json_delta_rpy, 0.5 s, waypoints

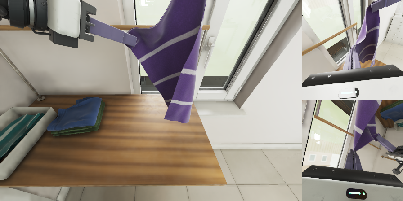R 483 -99 503, 77 57 -27, -62 77 -13, 2. L 479 56 387, 65 -63 -42, -70 -71 0, 2. Base. Head 0 42. Camera 153 0 468, 74 0 -67, 0 -100 0

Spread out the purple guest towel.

{"right": {"position": {"x": -50.2, "y": -10.9, "z": -11.5}, "rotation": {"roll": 0.2, "pitch": 0.2, "yaw": 15.0}, "grip": 0.00}, "left": {"position": {"x": -50.9, "y": 14.4, "z": 16.2}, "rotation": {"roll": 4.2, "pitch": 4.9, "yaw": -13.5}}, "head": {"pan": -0.1, "tilt": -0.1}}
